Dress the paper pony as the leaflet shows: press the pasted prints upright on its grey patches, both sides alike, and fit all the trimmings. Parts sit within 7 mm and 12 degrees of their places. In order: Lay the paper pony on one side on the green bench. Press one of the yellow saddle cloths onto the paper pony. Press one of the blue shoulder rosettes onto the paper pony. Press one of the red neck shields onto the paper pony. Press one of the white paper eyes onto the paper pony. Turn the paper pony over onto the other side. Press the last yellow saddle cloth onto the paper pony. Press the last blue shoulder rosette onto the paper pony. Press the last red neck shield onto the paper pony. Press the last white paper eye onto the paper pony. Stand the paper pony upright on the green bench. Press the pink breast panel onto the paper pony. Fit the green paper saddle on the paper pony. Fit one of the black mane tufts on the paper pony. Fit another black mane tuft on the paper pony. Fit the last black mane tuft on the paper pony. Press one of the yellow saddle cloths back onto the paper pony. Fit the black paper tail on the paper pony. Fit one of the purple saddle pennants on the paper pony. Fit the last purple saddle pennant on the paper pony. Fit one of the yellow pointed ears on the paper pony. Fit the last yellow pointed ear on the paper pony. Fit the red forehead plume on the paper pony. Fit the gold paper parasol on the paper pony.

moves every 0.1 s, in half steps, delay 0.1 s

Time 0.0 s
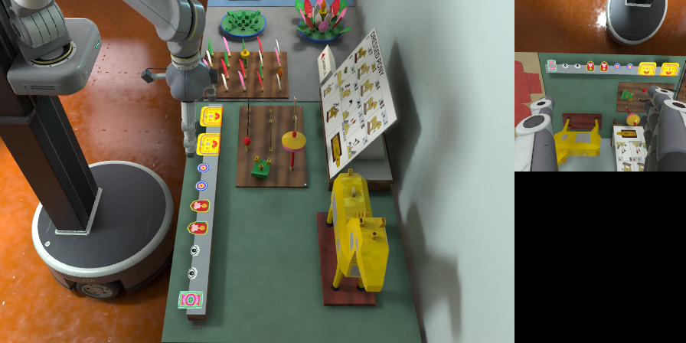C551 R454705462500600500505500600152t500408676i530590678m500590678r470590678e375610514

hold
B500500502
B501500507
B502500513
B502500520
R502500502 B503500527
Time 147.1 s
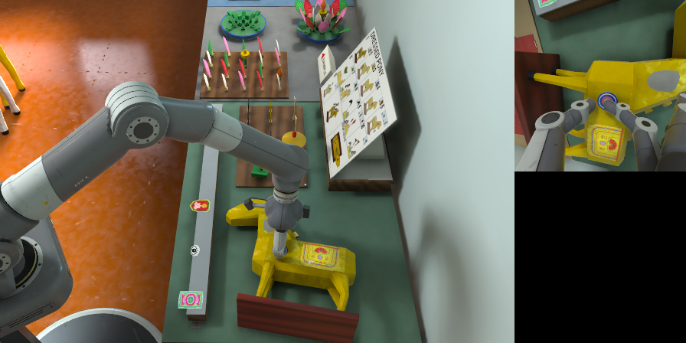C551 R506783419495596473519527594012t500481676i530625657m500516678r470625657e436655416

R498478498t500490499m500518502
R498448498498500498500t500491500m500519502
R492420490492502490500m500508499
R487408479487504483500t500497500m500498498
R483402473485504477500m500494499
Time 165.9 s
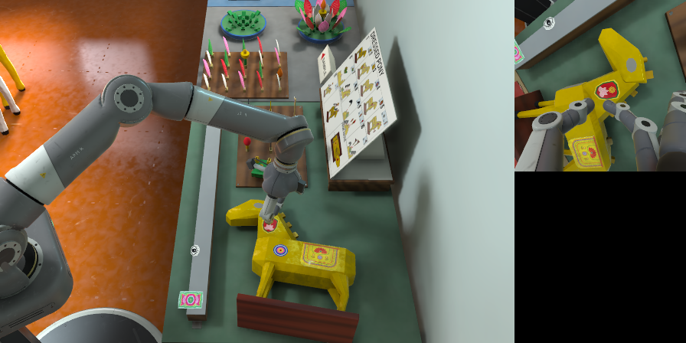C551 R502779445486598485549520585013t500478675i530621660m500514677r470622660e422675446

R474484503505524474500t500501500i500504496m500499500
R468486505505522474500t500503499i500503498m500496499r500501499
R462488504505522474500t500499501m500503502
R458488504505522472500t500500501i500505496r500505496
R456490506505522472500i500504496r500505496
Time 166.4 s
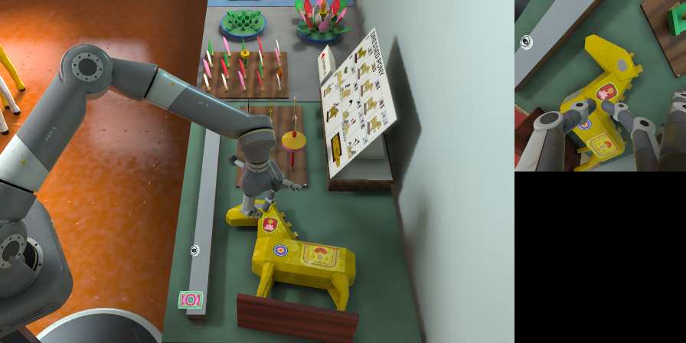C551 R494775446508599493570499572009t500481675i530621661m500513677r470619662e402662455

R454494506503520472500i500503497m500502500
R452496504503520472500i500503497r500503497
R450496504503520472500
R448500502503520472500
R446502500503520470500
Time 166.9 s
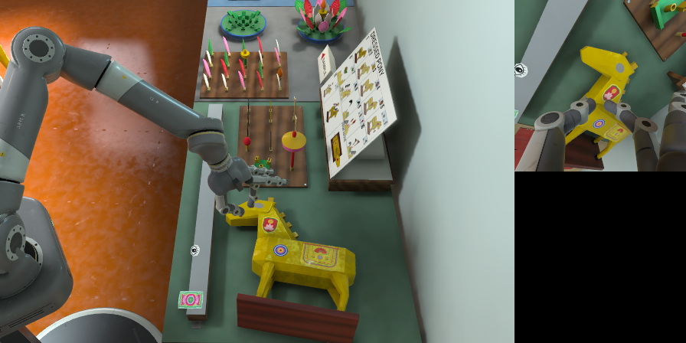C551 R481773447533594494579476556013t500481676i530622659m500516678r470624658e377656461

R444504499503520470500i500504496
R444508497503520472500
R444510495503520472500
R444514493503520470500
R442516489503520470500i500503498
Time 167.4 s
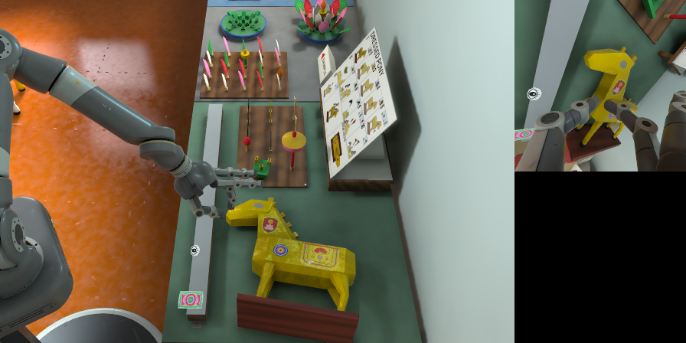C551 R466775446556582489579451538013t500481676i530622659m500517678r470624657e352658463

R447516488501518474500
R455518488501516478500e402576504
R464518490503512480500e402596500
R480518501505504486500e462536498
R492512502504502492500e534454498
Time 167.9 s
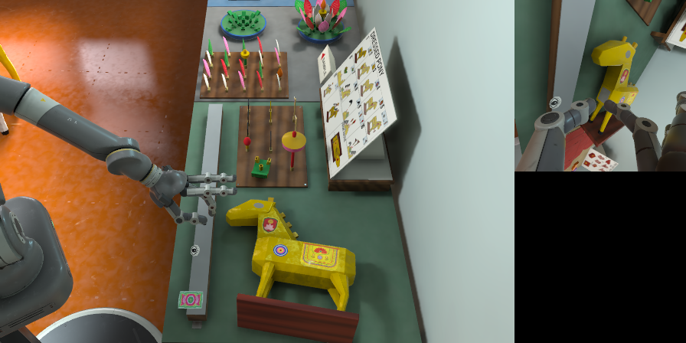C551 R454779444571568482570433526013t500481676i530624657m500516678r470624657e325674463

R491506488500506496500e568414493
R485502483496508496500e544442492
R483502487498508494500e510484496
R486506493500506494500e494504500
R488508495500504496500e492508500
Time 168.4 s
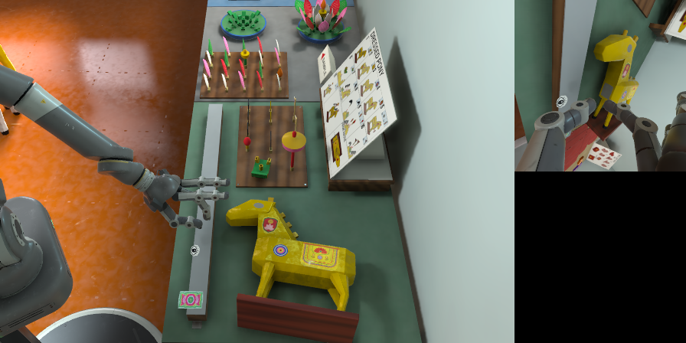C551 R451780441574564479567429521013t500481676i530625657m500517678r470624657e333663462

R488508495500504494500
R488506493500504494500
R481514487500510490500
R463528476503516482500
R453538468503518476500
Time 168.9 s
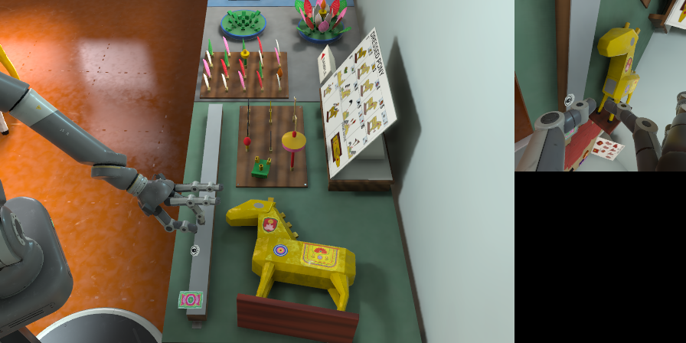C551 R446783438577558474563424516013t500481676i530625657m500517678r470624657e329667462

R458536466503518478500
R469532469503516482500
R479526477503512488500
R485516485500506494500
hold
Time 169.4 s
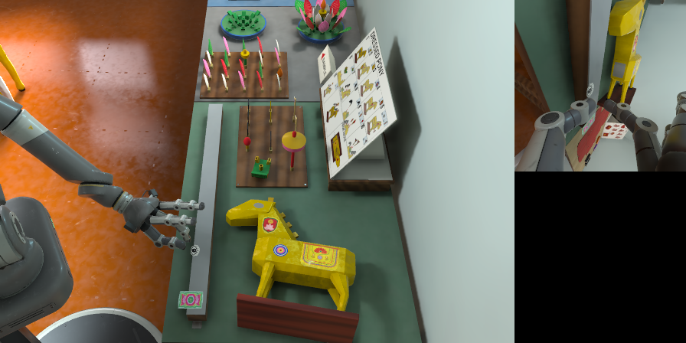C551 R437791430582545465550414505013t500481676i530625657m500517678r470624657e321681463

R500502498500502500500
hold
hold
R506522500500500494500
R512544501499500488500e498572510
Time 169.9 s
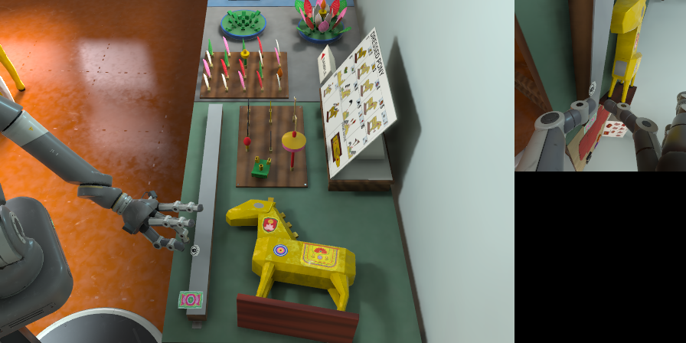C551 R437792430582545464549413505013t500481676i530625657m500517678r470624657e321682464

R516544499499500488500e500574508
R520530499500498492500e502556504
R516512499500498496500
R512498501
R508486498
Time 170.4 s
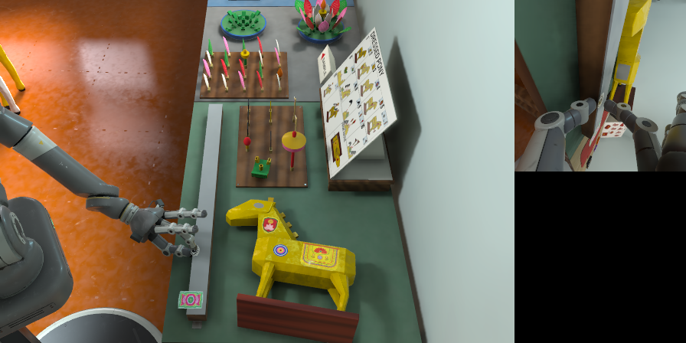C551 R441800430585537464542409506013t500481676i530625657m500517678r470624657e322697465

R506478498
R508470498
R508460500t500504499
R512446501498498500500
R518432505496496502500t500506498
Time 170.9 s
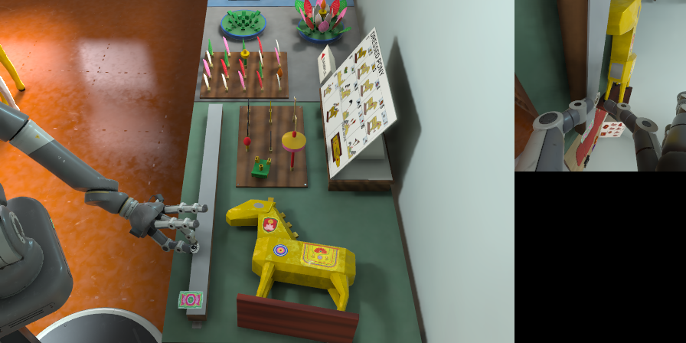C551 R442793430585538464543410506015t500478677i530625657m500517678r470624657e321691465

R523424517492488510500t500504499
R531420531485480517500t500503499
R538424542483478521500
R546430550485478521500t500501500e547402486
R549440560487476521500e563402483
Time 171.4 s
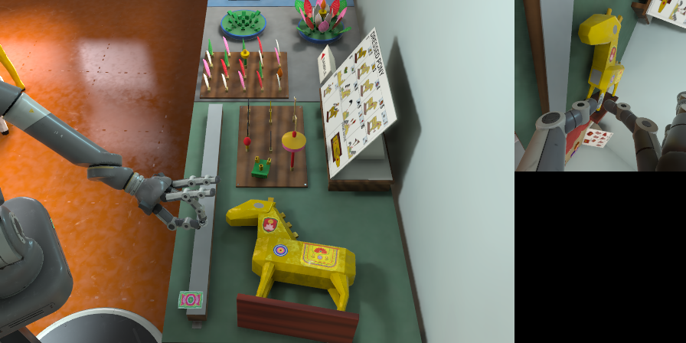C551 R451772438584547472553419523010t500483675i530625657m500517678r470624657e324671462

R553448566487476521500t500499500e577404477
R557454569487476523500e591406470
R559462573489476524500e606410463
R559472573491476524500t500498501e610424461
R559478571493476522500e610442459
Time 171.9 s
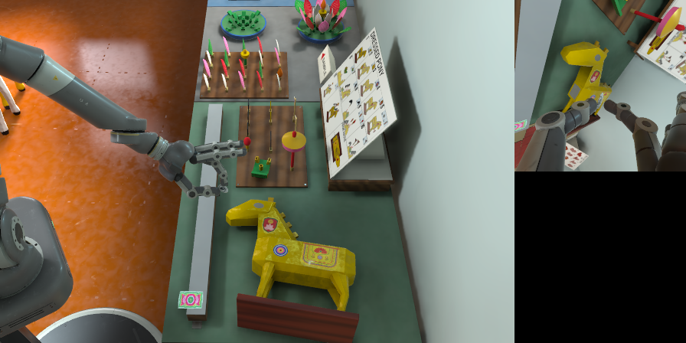C551 R465760457577562483562436546011t500482675i530625657m500517678r470624657e348643454

R557488569493476522500e604460463
R555496565493476522500e593478470
R555504561493474522500t500499500e587492476
R553512556495472522500e591500476
R550524544495470522500e595504472
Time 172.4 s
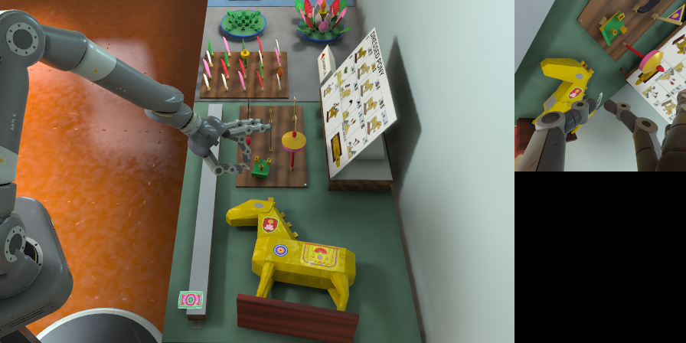C551 R481759476565576494560453565012t500481676i530625657m500517678r470624657e376634446

R547532530495468522500e600508467
R539540514495468520500e596510460
R530546497497466516500e588510458
R519554475497466514500
R508560454497466512500
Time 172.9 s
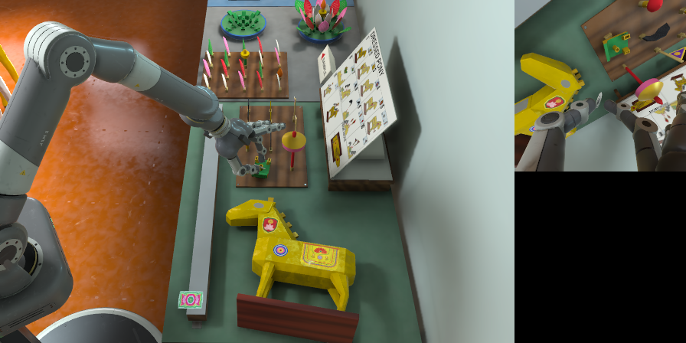C551 R492769480551586506545467583013t500480676i530625657m500517678r470624657e401636437

R501558444500466508500
R495552442500470506500
R490540448500478504500
R492530458500486504500
R493518474500492502500
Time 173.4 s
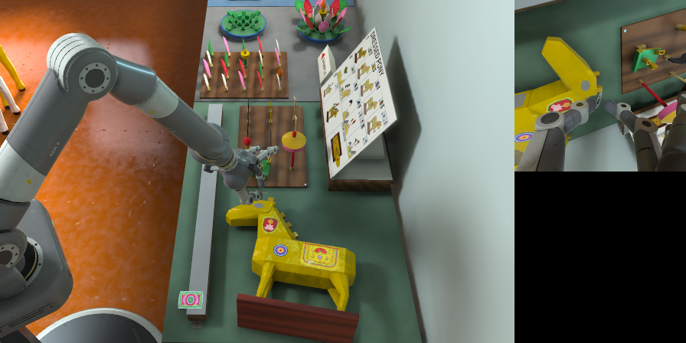C551 R492782467543588517523471593013t500480676i530625657m500517678r470624657e412638430

hold
Rt500501500
hold
hold
R500502500
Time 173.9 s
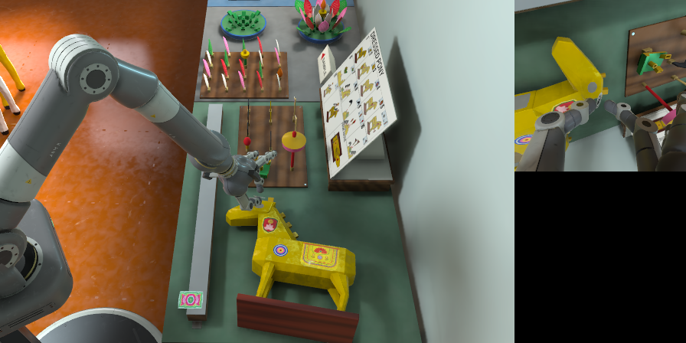C551 R491783464543589518521471593012t500481676i530625657m500517678r470624657e413639430

R500514498498502500500t500502499m500498499
R498526496498504500500t500505499i500496504m500493498r500496503
R498528496500504500500t500507497i500493506m500489496r500493506
R498522496498502500500t500507497i500493506r500492506
R498516498492502502500t500506498i500492506m500493497r500492506
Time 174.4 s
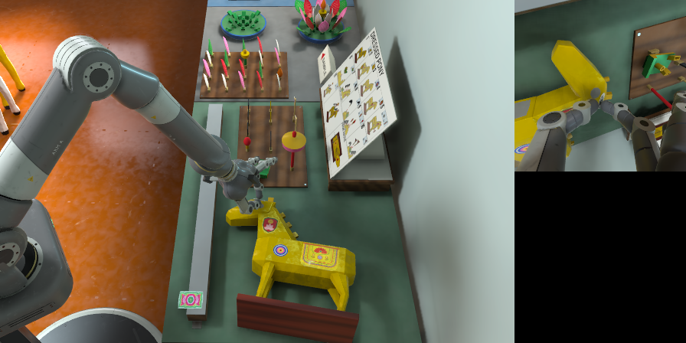C551 R491788464543589516524472593000t500486674i530620661m500509675r470620661e412642434

R500508500486500505500i500492506r500492506
R502504500478500507500i500492506r500492505
R504504500474500509500i500492505m500495499r500492505
R502506504471500511500i500492505r500492505
R500506504471502511500i500492505r500492505
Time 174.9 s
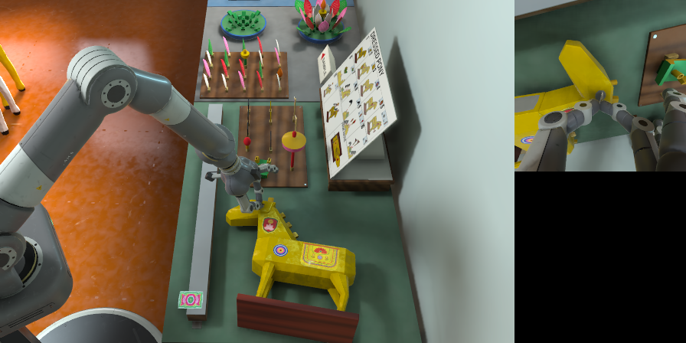C551 R491790463538593499525490596000t500487674i530608669m500508675r470608669e420645428

R498506502474502509500i500492505r500492505
R498508500476500509500t500503499m500497499r500491504
R498510496478500509500i500497501m500497499
R498510494480500507500t500502499m500498499
R500510494480500507500i500501499m500497500r500502499
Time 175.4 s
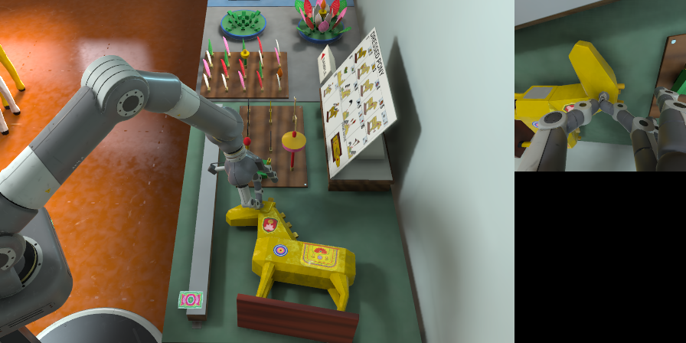C551 R491790463530593478525514596000t500486675i530599675m500510676r470595676e424652430

R500512496480502507500r500505498
R500514496484502505500t500503499i500504498r500508497
R500514496486500503500i500505497r500508496
R500514494i500505497m500495499r500506497
R500514492i500504497
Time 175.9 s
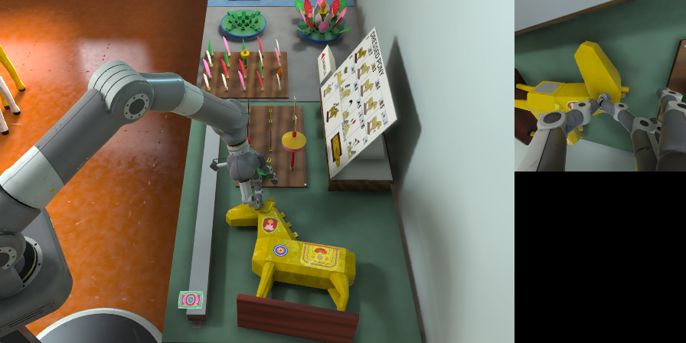C551 R491791464526590466525528593004t500485675i530603672m500512677r470604672e425659435

Ri500503498r500503498
hold
hold
hold
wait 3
R500494492
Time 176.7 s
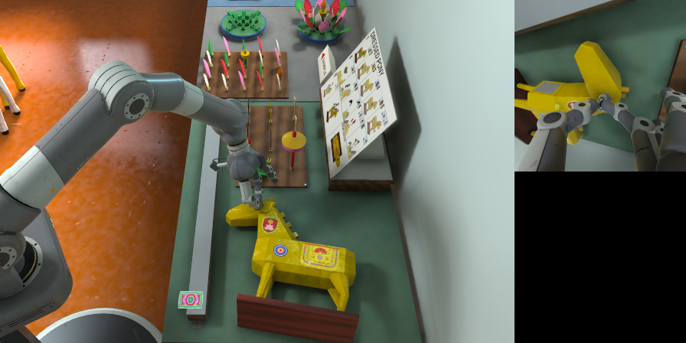C551 R491791464527590466525528593004t500485675i530607670m500512677r470607670e425659436

R500474492
R502460496
R500456500t500504499i500497502m500496498r500497502
R500464500t500502500i500495503m500498499r500495503
R500474500t500501500i500497502m500499500r500496502
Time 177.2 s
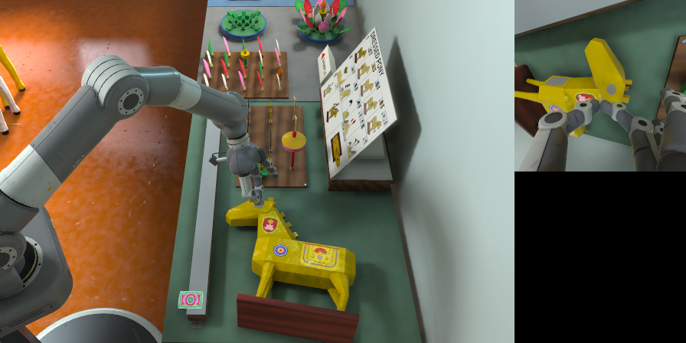C551 R491782462526590465525529593000t500488674i530606671m500509676r470606670e423654434

R500486500t500499501i500502499m500501501r500501499
Ri500506496r500506497
Ri500508495r500509495
Ri500509494m500501500r500508495
Rt500497499m500495498r500506496
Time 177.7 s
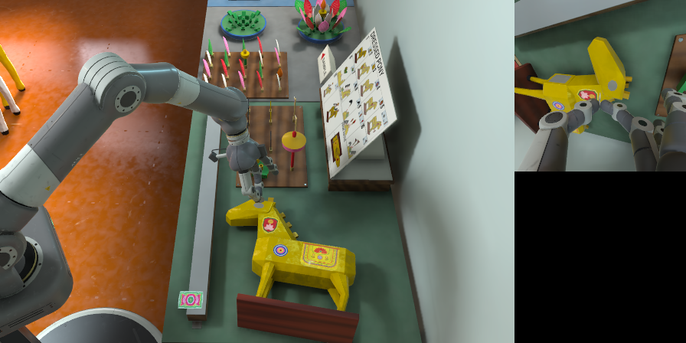C551 R491780463526590465525529592000t500487675i530610668m500510677r470610668e422652433

Ri500504497r500504497
Rt500497499m500495498
Rt500497499m500495497
Rt500497499m500495497
Rt500496499m500495497
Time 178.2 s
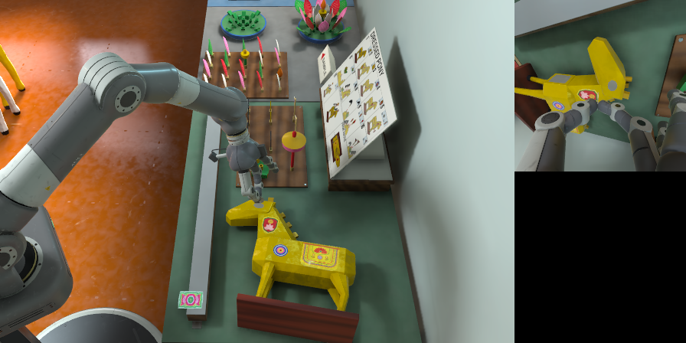C551 R491780463526590465525529592000t500483674i530615664m500505675r470615665e422652433

Rt500496499m500495497
Rt500495500m500495497
Rt500494501m500495497
Rt500492502
Rt500490503
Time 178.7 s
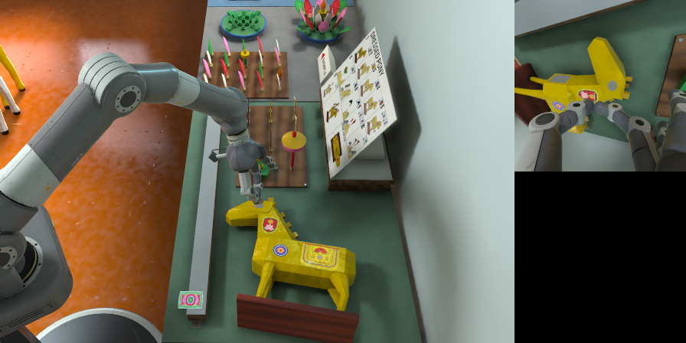C551 R491780463526590465525529592000t500476674i530615664m500499671r470615664e422652433

Rt500490503m500500499
Rt500491502
Rt500495500
Rt500493500i500495504m500498498r500495504
Rt500494500
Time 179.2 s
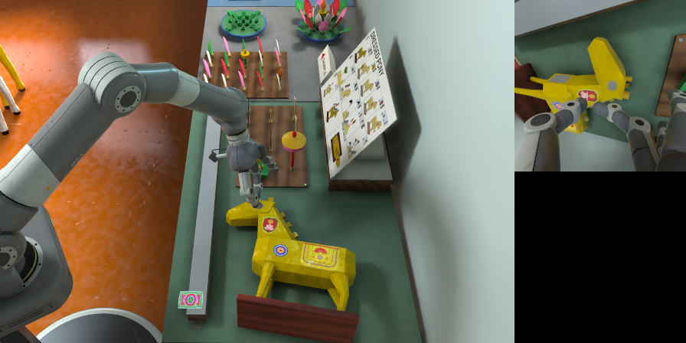C551 R491780463526590465525529592010t500465677i530615664m500498669r470615665e422652433

Rt500494500i500495504m500497498r500495504
Rt500495499i500495503m500498498r500495504
Rt500495499i500495503m500498498r500495503
Rt500496499i500495503r500495503
Rt500495499i500494503m500499498r500495503
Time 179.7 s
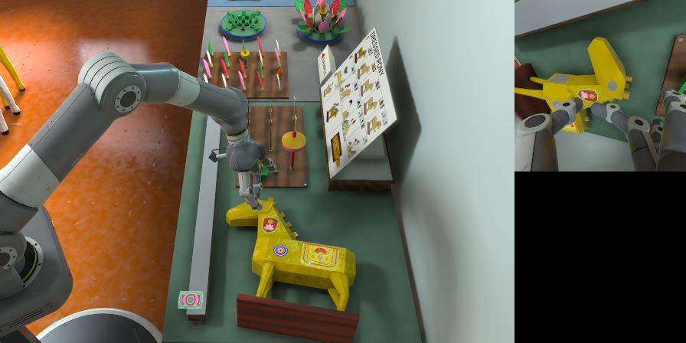C551 R491780463526590465525529592015t500457676i530607670m500495666r470607671e422652433

Rt500494500i500494503r500494503
Ri500494503m500499498r500494503
Rt500497501i500494503m500499499r500494503
Rt500501501i500494503m500499499r500494503
Rt500504501i500494503r500494503
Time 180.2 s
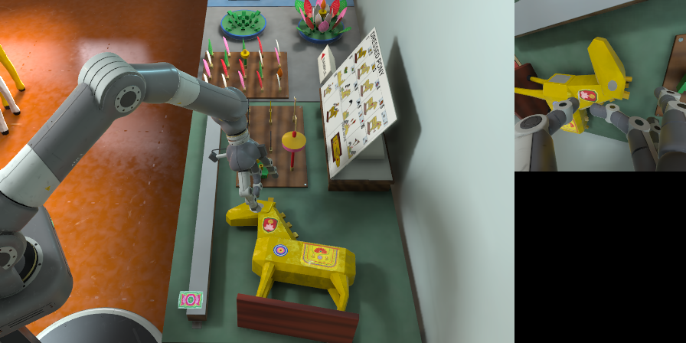C551 R491780463526590465525529592019t500451676i530598675m500493664r470599675e422652433

Rt500506501i500494503
Rt500503500i500498501m500502502r500502499
Rt500500499i500499500r500502499
Rt500506499i500495502m500502502r500498501
Rt500508499m500502502r500497501
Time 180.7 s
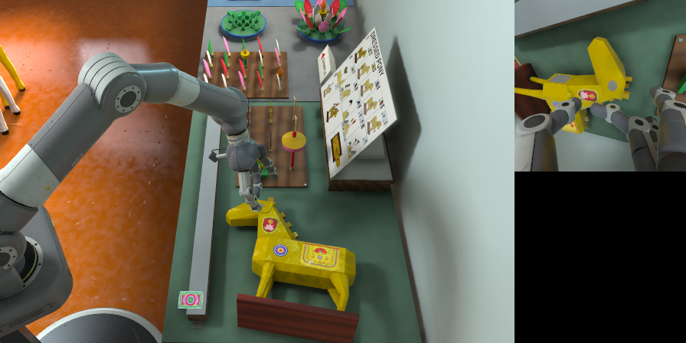C551 R491780463526590465525529592016t500455676i530593677m500494665r470596676e422652433

Rt500509499i500494502
Rt500508498r500498501
Rt500504499i500497501r500498501
Rt500499500i500497501
Rt500494501
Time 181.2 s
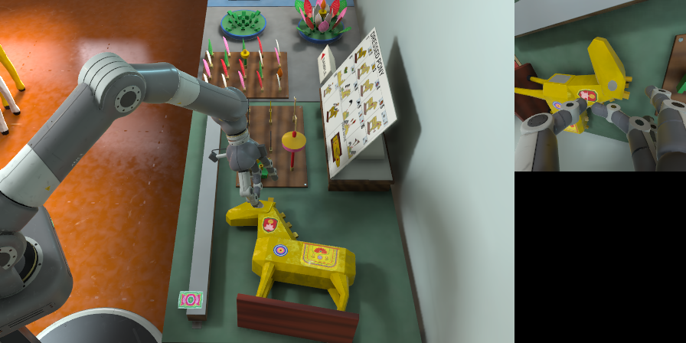C551 R491780463526590465525529592007t500465675i530586680m500496667r470592678e422652433

Rt500490501
Rt500490501
Rt500491501i500499500
Rt500496501
Rt500501500i500499500
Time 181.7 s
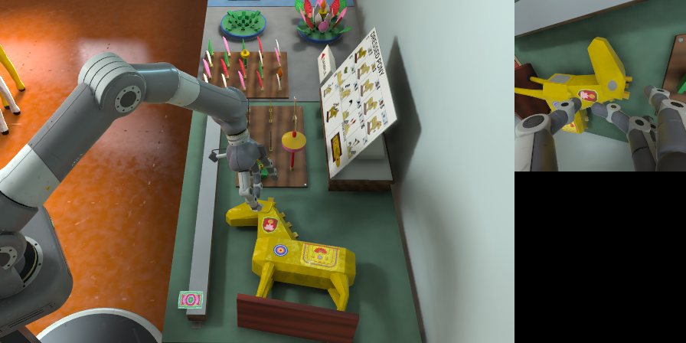C551 R491780463526590465525529592019t500454676i530583680m500496667r470591678e422652433

R500500502506500498500t500507500i500498500
R502502508516498497500t500509499
R502502510522498495500t500509499i500498500
R504502510524498493500t500508498i500498500
R503502512526496493500t500505499i500498500
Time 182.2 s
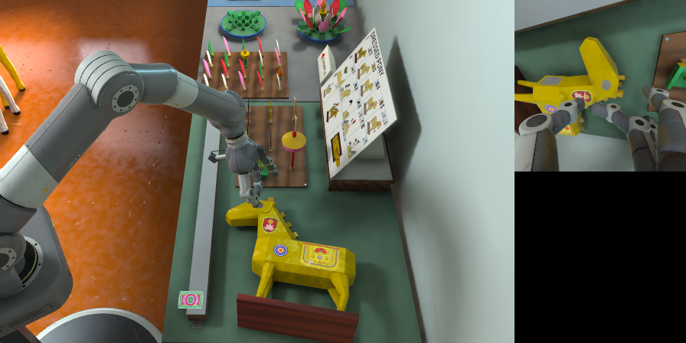C551 R491780465529593476524517595011t500462676i530581680m500496667r470591678e422649430

R503502512526496493500t500501499i500497500
R502502510526496493500t500496500
R501502512528496493500t500491501i500497500e499480474
R503504512528498491500t500490501i500497500e499484480
R503504512526498491500t500491501i500497500e494486492
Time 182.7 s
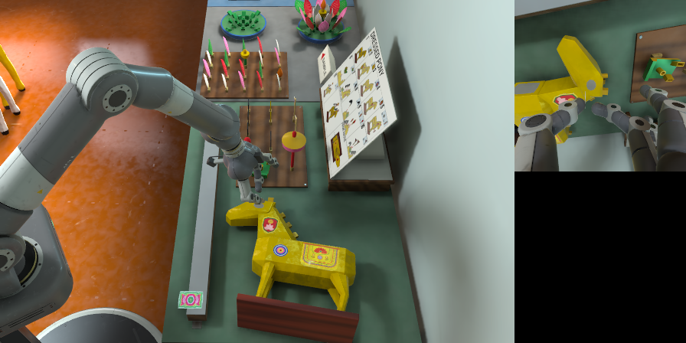C551 R492781469536593501522491597013t500460675i530576680m500496667r470591679e422642423

R501504512526496493500t500494501i500497500e486488505
R501504512526496493500t500499501i500497500e477494519
R501504512526496493500t500504501i500497500e468500537
R501506512524496493500t500506500i500497500e464508550
R502510508518498495500t500508499i500497500e468516553
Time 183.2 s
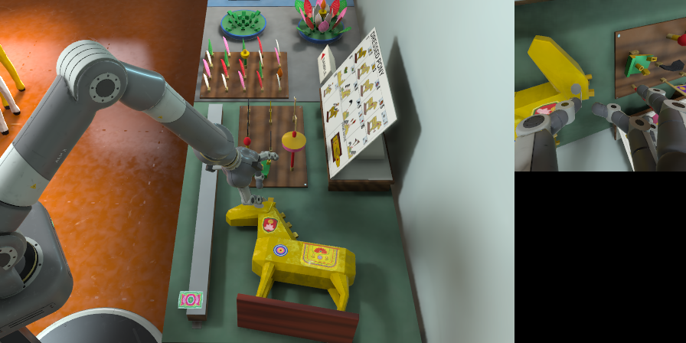C551 R493783473542588524517466593017t500455677i530571680m500496667r470591679e417640427

R502516504512498497500t500509499i500497500e478522543
R502514500508498496500t500508498i500497500e489518530
Rt500505499i500497500e495508514
Rt500499499i500497500
Rt500493500i500497500
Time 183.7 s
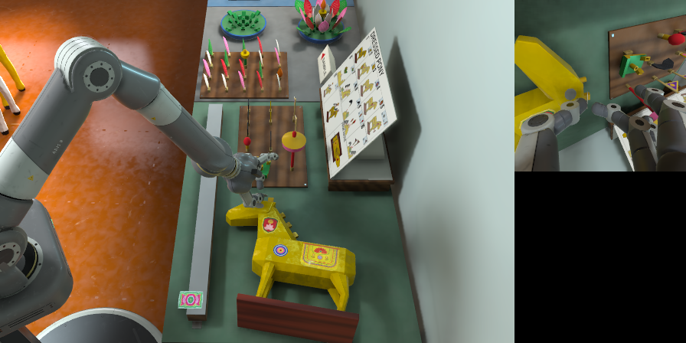C551 R493785474544584532515458589007t500465675i530567680m500496667r470591679e412644435

Rt500492501
Rt500491501i500498500
Rt500492501i500496500r500502499
Rt500495501
Rt500500501i500497500
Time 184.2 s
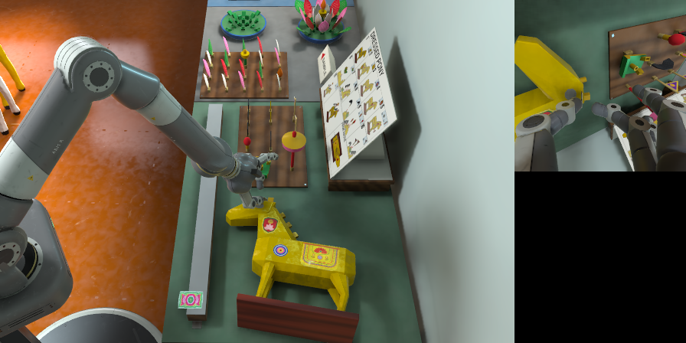C551 R493785474544584532515458589018t500455676i530563680m500496667r470592678e412644436

Rt500505501i500497500r500502499
R500500500t500507500r500502499
Rt500509499r500502499
Ri500498500r500502499
Rr500502499
